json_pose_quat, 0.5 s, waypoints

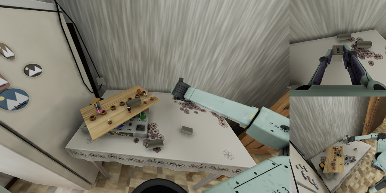R 842 9 156, 79 5 -61, 4 -100 -3, 31. Base. Head 20 38. Camera 237 30 564, 74 27 -62, 34 -94 0
{"arm": {"position": [0.842, 0.009, 0.156], "rotation": [0.022, -0.897, -0.012, -0.441], "gripper": 0.031}, "base": [0.000, 0.000, 0.000], "head": [0.350, 0.663]}

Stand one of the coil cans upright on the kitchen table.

{"arm": {"position": [0.843, 0.020, 0.119], "rotation": [0.020, -0.889, -0.037, -0.456], "gripper": 0.021}}
